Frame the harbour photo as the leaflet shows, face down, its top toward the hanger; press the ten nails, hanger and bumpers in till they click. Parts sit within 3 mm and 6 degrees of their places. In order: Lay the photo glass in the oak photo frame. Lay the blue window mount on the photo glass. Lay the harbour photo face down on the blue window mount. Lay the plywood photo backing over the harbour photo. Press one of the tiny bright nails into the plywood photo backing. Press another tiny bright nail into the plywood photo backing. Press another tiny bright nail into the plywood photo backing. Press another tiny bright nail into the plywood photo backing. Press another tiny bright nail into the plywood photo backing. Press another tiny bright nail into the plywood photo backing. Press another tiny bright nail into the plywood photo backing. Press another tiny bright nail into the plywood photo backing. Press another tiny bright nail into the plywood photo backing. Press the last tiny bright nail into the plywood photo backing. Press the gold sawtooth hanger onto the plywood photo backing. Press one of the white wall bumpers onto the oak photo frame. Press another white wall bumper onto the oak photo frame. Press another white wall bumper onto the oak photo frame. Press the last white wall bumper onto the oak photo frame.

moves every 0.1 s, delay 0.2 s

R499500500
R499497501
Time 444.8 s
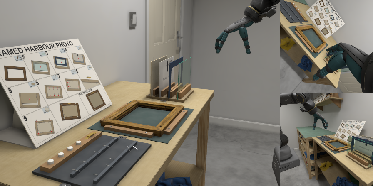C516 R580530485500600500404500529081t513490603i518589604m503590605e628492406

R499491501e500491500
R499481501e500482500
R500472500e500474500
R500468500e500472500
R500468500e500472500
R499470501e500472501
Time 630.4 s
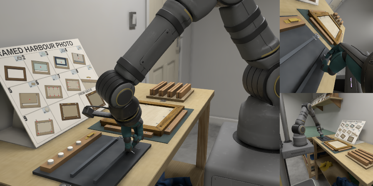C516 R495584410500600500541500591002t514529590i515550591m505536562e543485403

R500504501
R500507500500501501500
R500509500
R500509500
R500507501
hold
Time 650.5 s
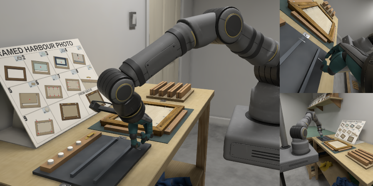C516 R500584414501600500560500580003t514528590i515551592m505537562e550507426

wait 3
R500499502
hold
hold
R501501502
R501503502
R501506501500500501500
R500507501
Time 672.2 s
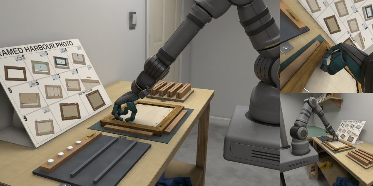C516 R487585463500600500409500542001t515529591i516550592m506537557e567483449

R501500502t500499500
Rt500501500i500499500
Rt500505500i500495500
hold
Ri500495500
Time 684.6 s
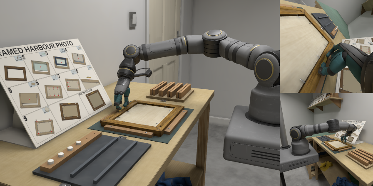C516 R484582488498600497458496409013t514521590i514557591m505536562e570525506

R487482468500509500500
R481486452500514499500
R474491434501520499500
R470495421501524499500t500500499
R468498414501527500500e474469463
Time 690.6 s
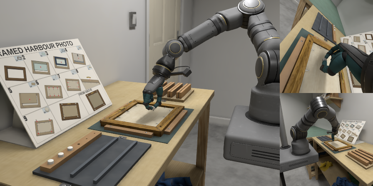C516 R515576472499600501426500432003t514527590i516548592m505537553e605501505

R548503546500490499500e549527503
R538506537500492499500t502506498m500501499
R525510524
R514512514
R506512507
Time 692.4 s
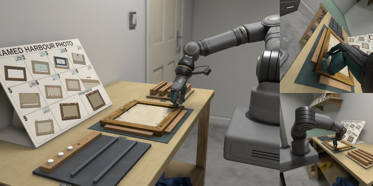C516 R535581490500600501436500423004t515527591i516548592m505538552e624513507

Rt501511494i501490493m500499501
R498500501t502518490i503484489
R498502501t502520488i504482487
R498504501t502521487i504481486
R499506500
R500507500m500501499
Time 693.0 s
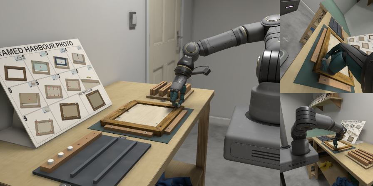C516 R535582491500600500436500423003t516527591i515548592m505537553e624513507

R500508500
R499508500
R499510500
R499512500
R499500500
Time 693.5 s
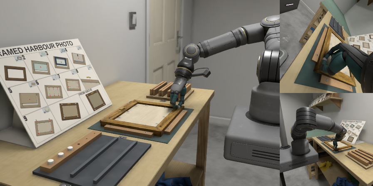C516 R535584491499600500436500423004t516527590i516548592m505538552e624513507

hold
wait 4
Rt501518490i503483488
Rt500508497i501492496
Rt500499500i500501500
hold
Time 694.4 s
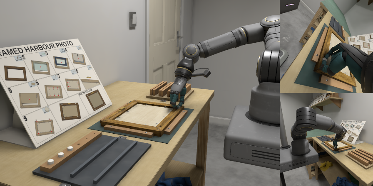C516 R535583490500600501436500423004t515527590i516548592m505538552e624513507

Rt500498500i500502500
Rt500497500i500503500
Rt500495501i500505500
Rt499494500i499507499m500499504
Rt499498500m500498506
Rm500499507
Rt499501500i499502500m500500506
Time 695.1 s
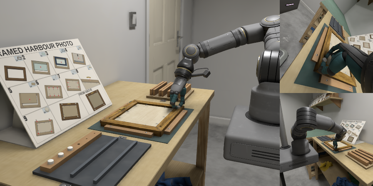C516 R535584491500600501436500423013t515520591i515555592m505537554e624513507

R500496500m500500504
R499491500
R495485496
R489480490500502500500
R476481476500504500500
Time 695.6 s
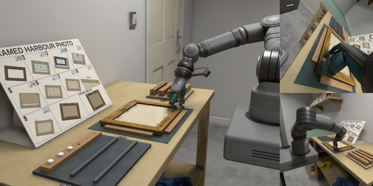C516 R535582490500600501436500423014t514521591i514558591m505536562e624512507

R462485462500507500500
R448491447499509500500
R438496437499511500500
R432499431499512501500
R429499428500513501500
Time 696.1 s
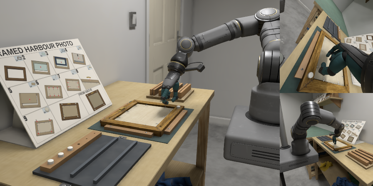C516 R522576478501600501430501428014t514521591i514558591m505536562e609504506

R428499426500514501500
R428499426500514501500
R428498426500514502500
R427498426500513502500
R427497426500514502500e435506432
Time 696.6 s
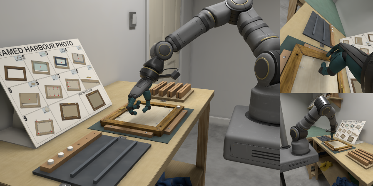C516 R494577450502600500419502442014t514521591i514558591m505536562e575493489

R428498426500514502500
R433500431500513502500
R439502437500512502500
R452506451500509502500
R466510465501507502500
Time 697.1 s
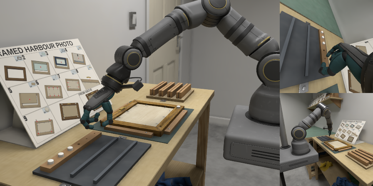C516 R465576422502600499409501458014t514521591i514558591m505536562e551500464

R480512480
R490512491
R496509498500501501500
hold
hold
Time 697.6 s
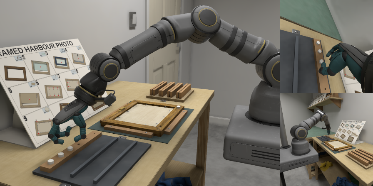C516 R454580410500600500406500465014t514521591i514558591m505536562e544508453

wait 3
R501499501
hold
hold
R501500502
R502502502
R502505502
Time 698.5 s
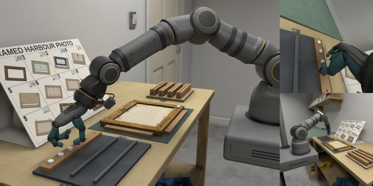C516 R453581410500600500406500465014t514521591i514558591m505536562e544508453

R502507501
R501507501t500502500i500498500
R501505501t501505500i501495500
hold
Rt500504500i500495500
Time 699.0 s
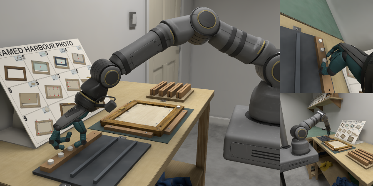C516 R454583410500600500406500465011t514523591i514556591m505536562e544508453

R500500501i500495500
Ri501495500
Rt500502500i501495500
Rt500498500i500499500
Rt500501498i500498498
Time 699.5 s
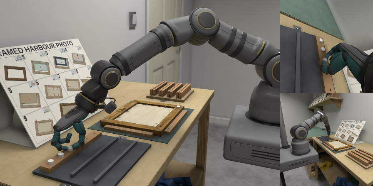C516 R454584410500600500406500465004t515526591i516549592m505536562e544509453

Rt500504497i500496497m500500498
Rt501506497m500500497
R501496501t501505498i501496498
R501492501t501506498i501494498m500500497
R501487502
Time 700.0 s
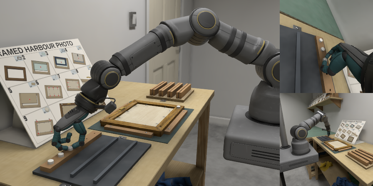C516 R454584410500600500406500465003t515527590i515549591m505536559e544508453

R501483504m500500497
R504482512
R509483523
R516488541m500500498
R522492556
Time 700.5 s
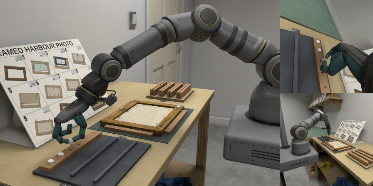C516 R455578413500600500406500465003t515527590i515548592m505537556e546505456

R527496569
R529498576m500501498
R531499579e533488551
R531499580e535493552
R531499580e537498551
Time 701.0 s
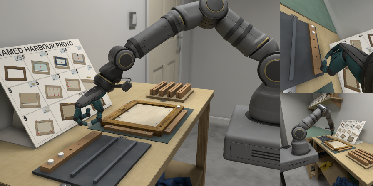C516 R465576439499600500406499465004t515527590i515548592m505537553e557496472

R531499580e538502549
R531500580e540507547
R531500580e541510544
R531500580e541514541
R531499580e540517537
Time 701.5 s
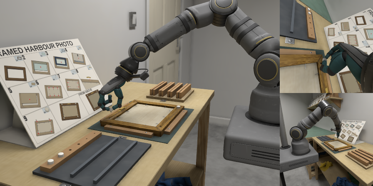C516 R478576470499600500406500465004t515527590i515548592m505538553e572497492

R530500578e538519533
R529500575e535520528
R526503565e528519522
R521505553e521518517
R514509536
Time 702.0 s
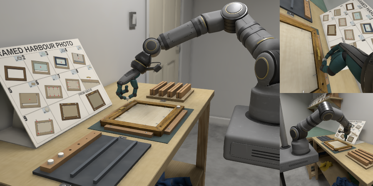C516 R490576501499600500406499465004t515527590i515548592m505538553e587504505

R508511521
R503512509
R501510503
hold
R500503500
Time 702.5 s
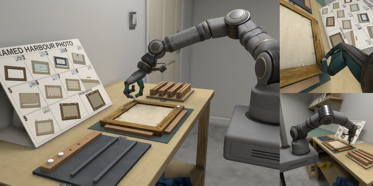C516 R494580510500600500406500465004t515527590i515548592m505538553e590509508

hold
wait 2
R500500500t501510496i502490494m500500501
R499501500t502516492i503485489
R499503500t502520489i504482486
R499505500
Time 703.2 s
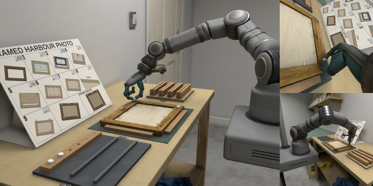C516 R494581510500600500406500465004t515527590i515548592m505538553e590509508

R500506500t503520489i504481486m500500499
R500507500
R500507500t504520488
R500508500
R500510500
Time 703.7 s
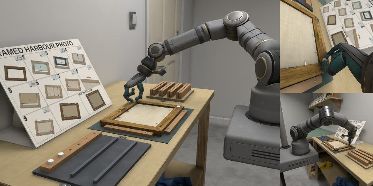C516 R494583510500600500406500465003t514527591i515548592m505538553e590510508

R500512500
R500514500
R499501501500500500500
hold
R500500501
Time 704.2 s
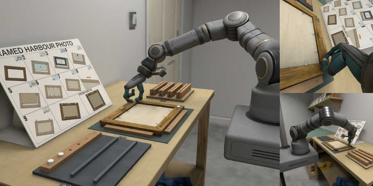C516 R494584510499600500406499465004t515527590i515548591m505538553e589510508

hold
hold
hold
R500501500500500499500t502518490i504483489
Rt501508496i502492496
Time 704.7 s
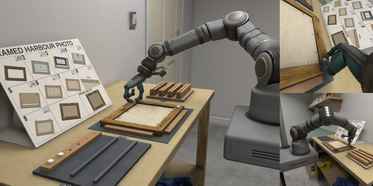C516 R494584510499600500406499465003t515527590i515548592m505538553e590510508

Rt500499500i500501500
hold
Rt500498500i499502500
Rt500497500i499503500
Rt500494501i499505500
Rt499494500i499507499m500499504
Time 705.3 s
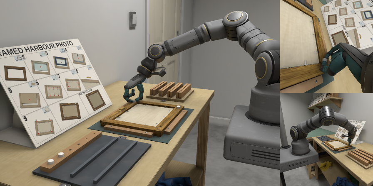C516 R494584510500600500406500465006t515525590i515550592m505538553e589510508

Rt499498500i499506500m500500505
Rt500501500m500501506
Rt500501500i500502500m500500505
R500496501m500500504
R500491500m500499503
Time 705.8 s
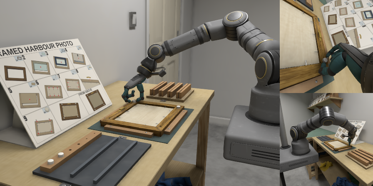C516 R494584510500600500406500465014t514521591i514557592m505538558e589510508

R498484494
R494480485
R487481468m500500501
R480485449
R473491430
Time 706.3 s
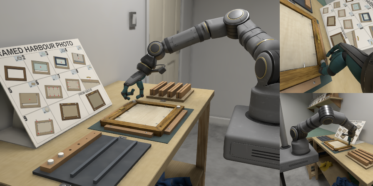C516 R493579507500600500406500465014t514521590i514558591m505536562e589506506

R468495417
R464498408
R463499405
R463499404
R463499404e453493447
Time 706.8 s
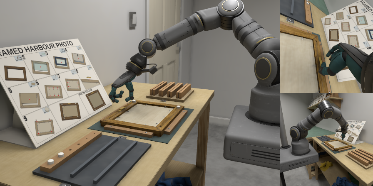C516 R481576478501600500406501465014t514521590i514558591m505537563e573497493

R463499404e455500444
R463499403e456507441
R463499403500501500500e459514439
R464499403
R466501409
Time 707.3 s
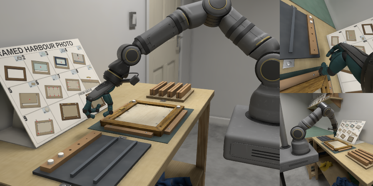C516 R465576440501600500406501465014t514521590i514558591m505537563e555498471

R469503418
R476507436
R483510455
R490512474
R495511488
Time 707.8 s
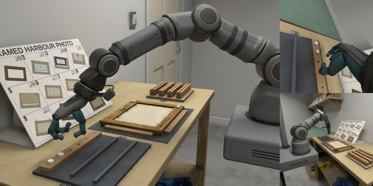C516 R452577406501600500406501466014t514521590i514558591m505537563e543510450

R498508496
hold
hold
hold
hold
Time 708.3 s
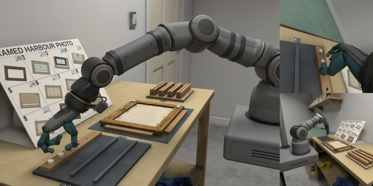C516 R450581401501600500406501466014t514521590i514558591m505537563e542513447

hold
hold
R501499502
hold
hold
R501499502
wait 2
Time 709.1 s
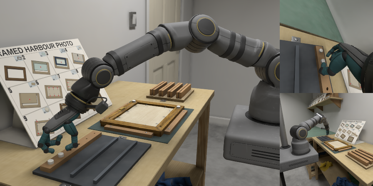C516 R450581402501600500406501466014t514521590i514558591m505537563e542513447

R500499501
R500500501
R500503501
R500505501500499501500
R500507500
R500507500t500504500i500496500
R500505501t500505500i500495500
hold
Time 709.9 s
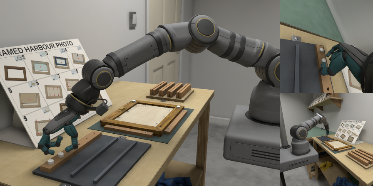C516 R450583402500600500406500465014t514521590i514558591m505537563e541514447

Ri501495500
Ri501495500
Rt501502500i501495500
Rt500502500i500495500
Rt500499500i499500500
